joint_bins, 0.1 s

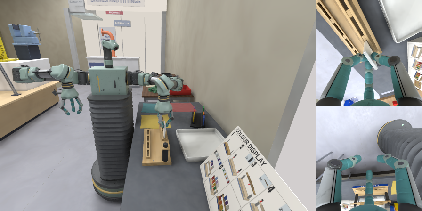R joints 104 39 -87 121 -112 115 83, 401 -150 229, 0 1 -100, -79 61 0, 44, tips 0 -30 146, 26 15 147, -26 15 146. L joints 91 54 -78 85 -141 131 72, 530 395 195, -1 4 -100, -1 100 4, 5, tips 0 14 147, 7 -5 145, -7 -5 144. Torso joints 338. Base. Camera 1294 307 617, -93 7 -37, 7 100 1

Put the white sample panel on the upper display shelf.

128 128 128 128 128 128 128 79 128 128 128 128 128 128 128 128 128 127 128 128 128 128 127 129 0 128 128 128 128 128 128 128 128 128 128 128 128 128
